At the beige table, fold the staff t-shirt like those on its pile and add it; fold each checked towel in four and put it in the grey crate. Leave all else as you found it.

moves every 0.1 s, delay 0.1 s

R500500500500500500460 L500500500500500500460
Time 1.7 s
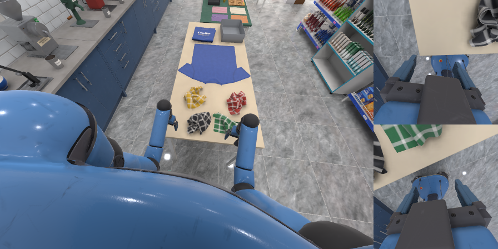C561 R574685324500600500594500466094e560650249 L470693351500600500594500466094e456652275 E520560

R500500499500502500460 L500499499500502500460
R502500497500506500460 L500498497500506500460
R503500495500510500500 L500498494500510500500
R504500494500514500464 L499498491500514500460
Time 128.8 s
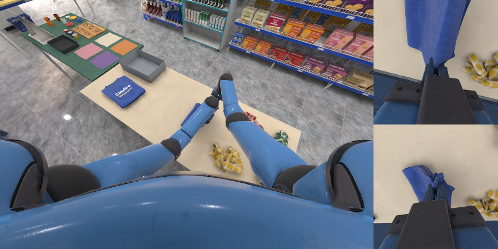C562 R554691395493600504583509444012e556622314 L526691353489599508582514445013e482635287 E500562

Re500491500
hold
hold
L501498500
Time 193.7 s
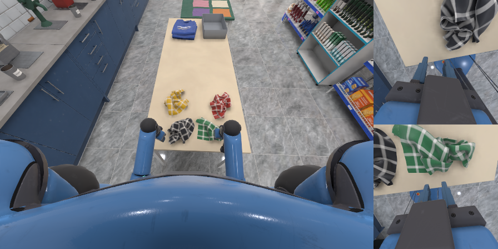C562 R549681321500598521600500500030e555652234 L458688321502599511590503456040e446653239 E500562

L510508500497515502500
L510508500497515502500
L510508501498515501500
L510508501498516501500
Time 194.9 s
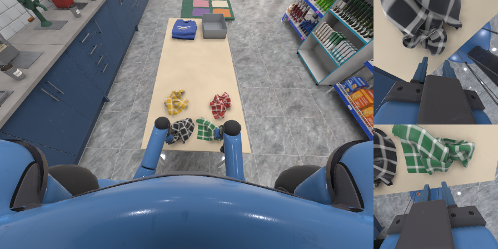C562 R549681321500598521600500500030e555652234 L470698322500600501547500412040e447653247 E500562

hold
L500503500500498500500
L500507500500496500500
L500511501500495500500
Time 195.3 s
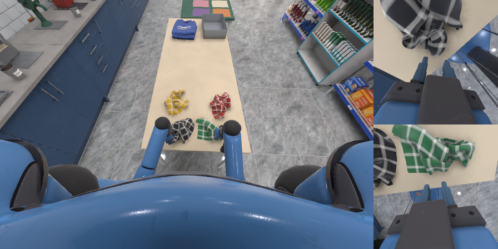C562 R549681321500598521600500500030e555652234 L470699322500600500548500413040e447653247 E500562

L501515501500494500500
L501516501500493500500
L501516501500493500500
L501516501500496500500
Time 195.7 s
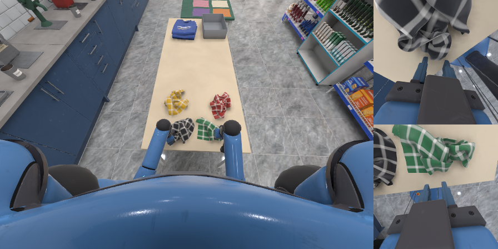C562 R549681321500598521600500500030e555652234 L470706323500600500557500418040e447653247 E500562

L500515500
L500512500
L500509500
L500504500
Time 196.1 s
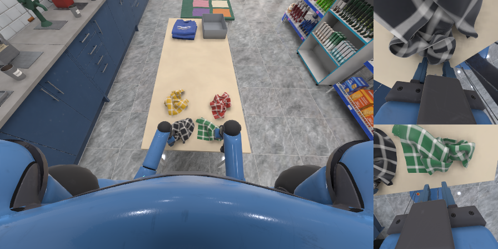C562 R549681321500598521600500500030e555652234 L471712323500600500558500419040e447653247 E500562

L500501500
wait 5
L501500500
hold
hold
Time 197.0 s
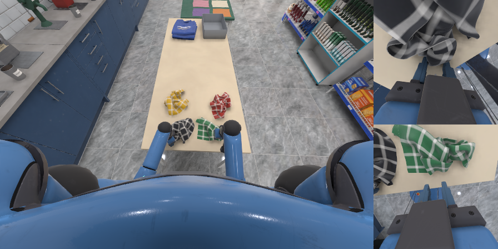C562 R549681321500598521600500500030e555652234 L471713323500600500558500419040e447653247 E500562

hold
L500500500500500500497
hold
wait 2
L500500500500500500497
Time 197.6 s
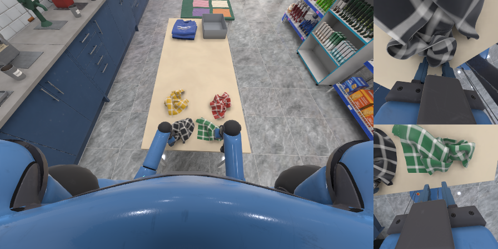C562 R549681321500598521600500500030e555652234 L471713323500600500558500419037e447653247 E500562

hold
L500499500500500500497
hold
L500500500500500500497
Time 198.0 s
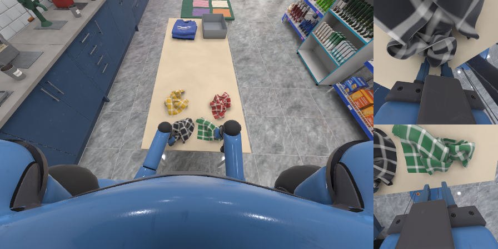C562 R549681321500598521600500500030e555652234 L471713323500600500558500419031e447653247 E500562

hold
L500500499500500500497
hold
L500499500500500500497
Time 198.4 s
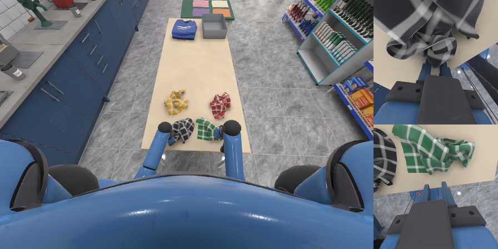C562 R549681321500598521600500500030e555652234 L471713323500600500558500419025e447653247 E500562

hold
L500500500500500500497
hold
L500500500500500500497
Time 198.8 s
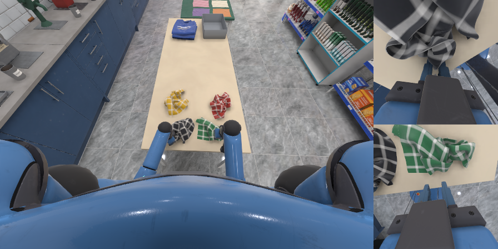C562 R549681321500598521600500500030e555652234 L471713323500600500558500419019e447653247 E500562

hold
L500500500500500500497
hold
L500499500500500500497
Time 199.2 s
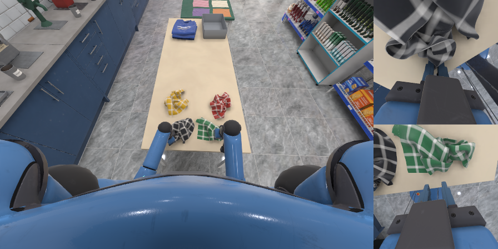C562 R549681321500598521600500500030e555652234 L471713323500600500558500419013e447653247 E500562

hold
L500500500500500500497
hold
L500500500500500500497
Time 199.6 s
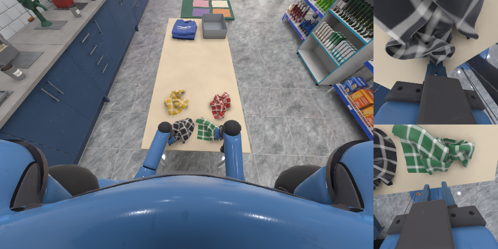C562 R549681321500598521600500500030e555652234 L471713323500600500558500419007e447653247 E500562

hold
hold
hold
hold
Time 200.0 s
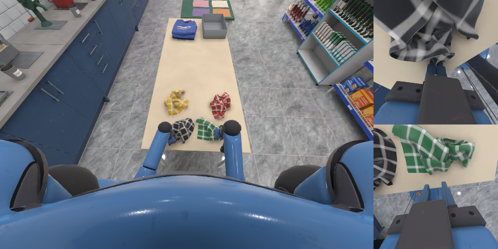C562 R549681321500598521600500500030e555652234 L471713323500600500558500419006e447653247 E500562

hold
hold
hold
hold
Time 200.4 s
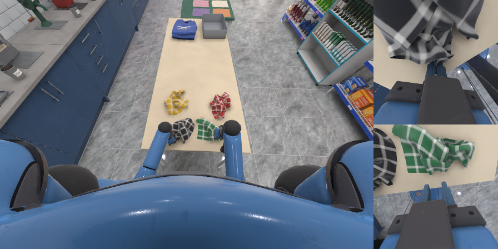C562 R549681321500598521600500500030e555652234 L471713323500600500558500419006e447653247 E500562

hold
hold
hold
hold
hold
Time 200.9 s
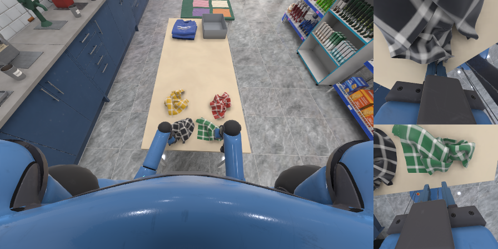C562 R549681321500598521600500500030e555652234 L471713323500600500558500419006e447653247 E500562

hold
hold
hold
hold
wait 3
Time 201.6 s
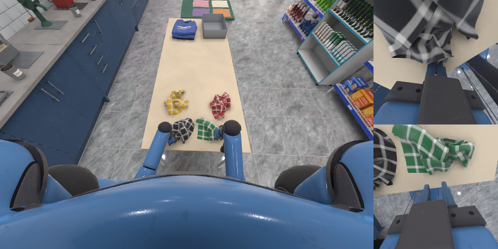C562 R549681321500598521600500500030e555652234 L471713323500600500558500419006e447653247 E500562

hold
hold
hold
hold
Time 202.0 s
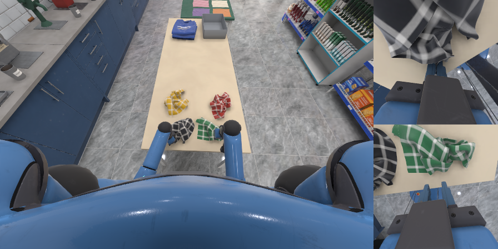C562 R549681321500598521600500500030e555652234 L471713323500600500558500419006e447653247 E500562

hold
hold
hold
hold
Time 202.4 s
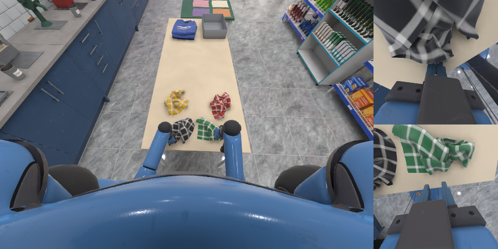C562 R549681321500598521600500500030e555652234 L471713323500600500558500419006e447653247 E500562

hold
hold
L500495500
L500490500
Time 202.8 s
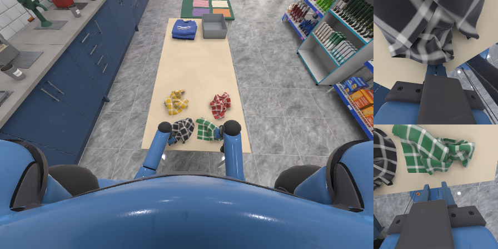C562 R549681321500598521600500500030e555652234 L471713323500600500558500419006e447653247 E500562

L500484499
L500480500
L500479500
L500478500
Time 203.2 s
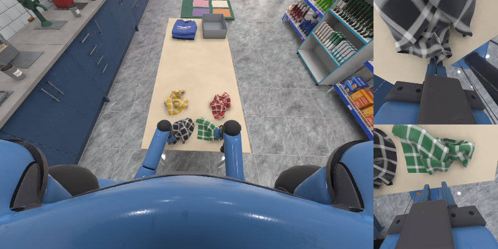C562 R549681321500598521600500500030e555652234 L471706323500600500558500419006e447653247 E500562

L500478500
L500479500
L500483499
L500488499
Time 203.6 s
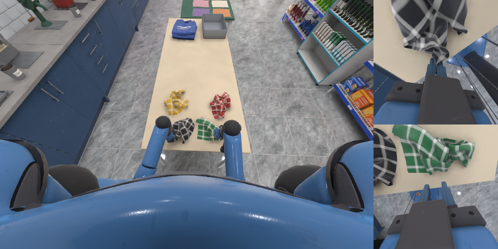C562 R549681321500598521600500500030e555652234 L471697323500600500558500419006e448653248 E500562

L500494500
hold
hold
hold
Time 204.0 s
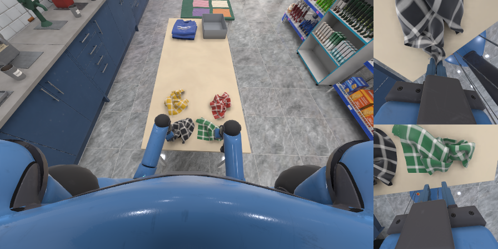C562 R549681321500598521600500500030e555652234 L471693323500600500558500419006e448653249 E500562

hold
hold
hold
hold
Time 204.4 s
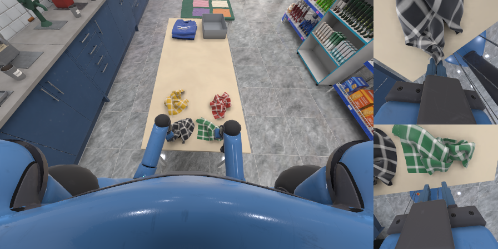C562 R549681321500598521600500500030e555652234 L471693323500600500558500419006e448653249 E500562

hold
hold
hold
hold
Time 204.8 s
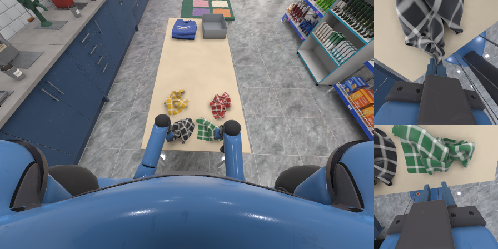C562 R549681321500598521600500500030e555652234 L471693323500600500558500419006e448653249 E500562

hold
hold
hold
hold
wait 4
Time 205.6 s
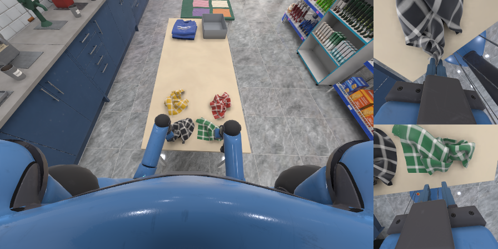C562 R549681321500598521600500500030e555652234 L471693323500600500558500419006e448653249 E500562

hold
hold
hold
hold
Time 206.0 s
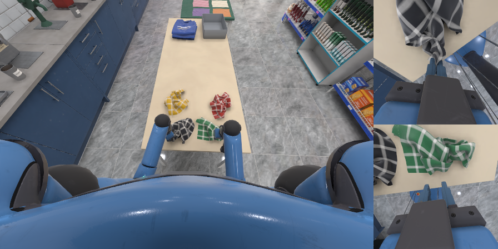C562 R549681321500598521600500500030e555652234 L471693323500600500558500419006e448653249 E500562

hold
hold
hold
hold
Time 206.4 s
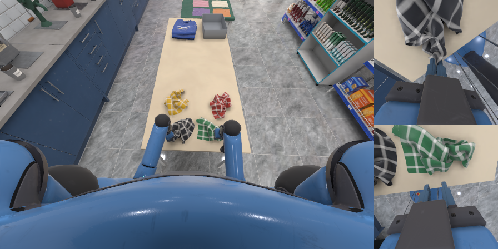C562 R549681321500598521600500500030e555652234 L471693323500600500558500419006e448653249 E500562

hold
hold
hold
hold
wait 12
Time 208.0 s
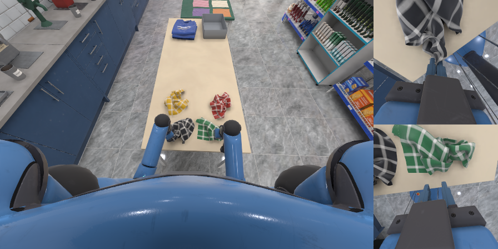C562 R549681321500598521600500500030e555652234 L471693323500600500558500419006e448653249 E500562

hold
hold
hold
hold
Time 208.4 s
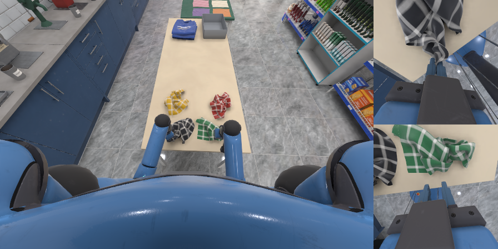C562 R549681321500598521600500500030e555652234 L471693323500600500558500419006e448653249 E500562

hold
hold
hold
hold
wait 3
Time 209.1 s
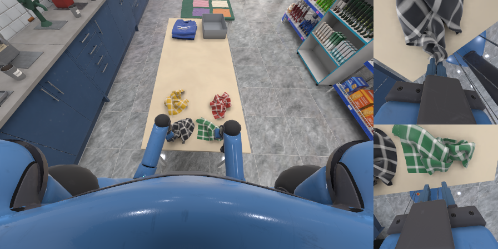C562 R549681321500598521600500500030e555652234 L471693323500600500558500419006e448653249 E500562

hold
hold
hold
hold
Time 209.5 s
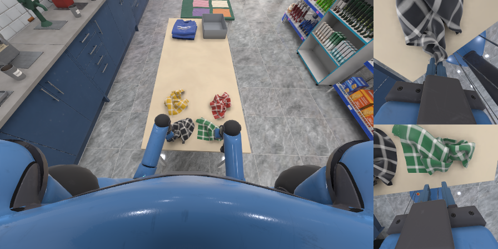C562 R549681321500598521600500500030e555652234 L471693323500600500558500419006e448653249 E500562

hold
hold
hold
hold
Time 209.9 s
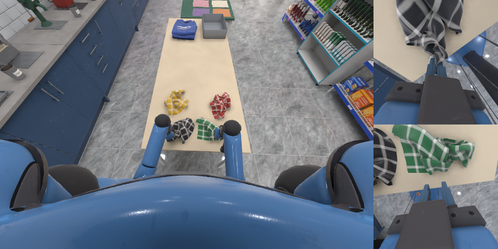C562 R549681321500598521600500500030e555652234 L471693323500600500558500419006e448653249 E500562

hold
hold
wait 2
L500492503504500500500
L501483506508500500500
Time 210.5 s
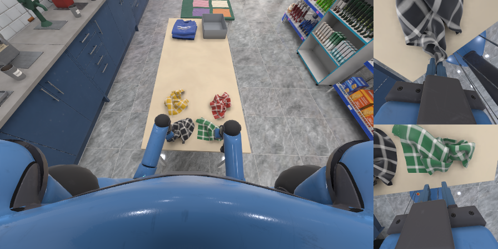C562 R549681321500598521600500500030e555652234 L471693323500600500558500419006e448653249 E500562

L502474509511500500500
L502467511514500500500
L502464512516500500500
L503464513516500500500
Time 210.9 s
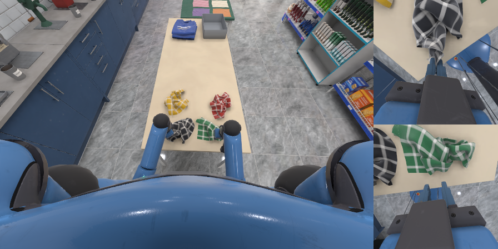C562 R549681321500598521600500500030e555652234 L472683327500599517558514420006e447653246 E500562

L504463514516500500500
L504461514516500500500
L505460514516500499500
L506459515516500499500
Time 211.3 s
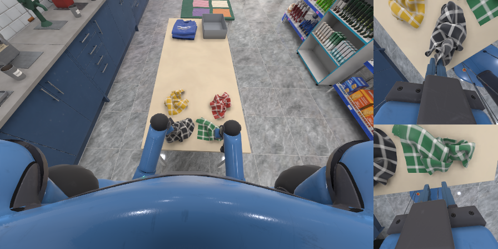C562 R549681321500598521600500500030e555652234 L473666333500591540558533426006e447653246 E500562

L506457516516500500500
L506457516516500500500
L506458515516500500500
L505457515516500500500
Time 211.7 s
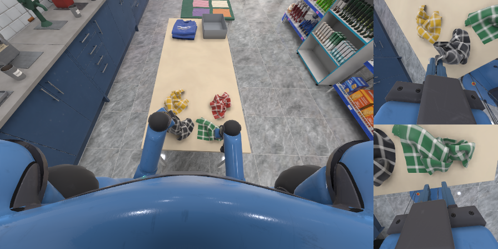C562 R549681321500598521600500500030e555652234 L476647340501579562559549436006e449653249 E500562

L503457515515500500500
L500458516513500500500
L499459517511500500500
L498459518511500500500
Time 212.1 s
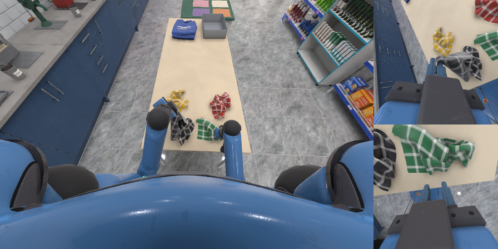C562 R549681321500598521600500500030e555652234 L477628347501563577559562448006e453652256 E500562

L497459518511500500500
L497459518511500500500
L497458517511500500500
L496458517511499500500
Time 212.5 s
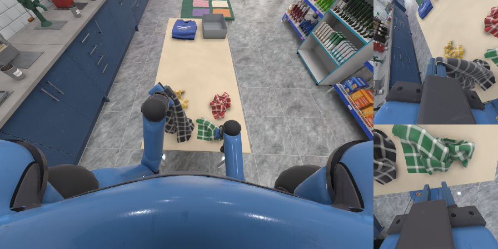C562 R549681321500598521600500500030e555652234 L476609355501550587558570459006e458649268 E500562

L495458515509499500500
L495458513508500500500
L494458513507500500500
L494459513507500500500
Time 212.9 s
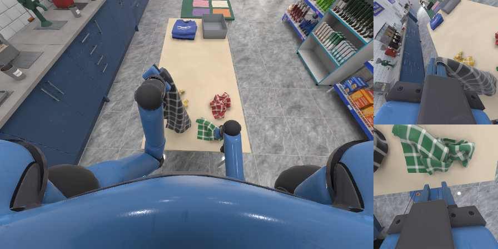C562 R549681321500598521600500500030e555652234 L474590362501537593559575470006e462644281 E500562

L494458513507500500500
L493459512506500500500
L495467509505500500500
L496477506504500500500
